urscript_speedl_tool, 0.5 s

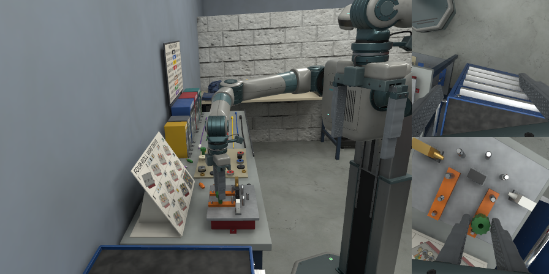R 22 560 978, 0 100 0, 26 0 -97, 36. L 315 235 602, 0 100 0, 31 0 -95, 128. Base. Camera 684, -2 33 94, 100 5 0

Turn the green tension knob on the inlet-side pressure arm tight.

speedl(in_tool([0.001, 0.001, 0.001, 0.00, 0.00, -0.18]), a=5) # right
rq_move(183) # right
speedl(in_tool([0.000, 0.000, 0.000, 0.00, 0.00, 0.00]), a=5) # left
rq_move(0) # left
set_base([0.000, 0.000, 0.000])
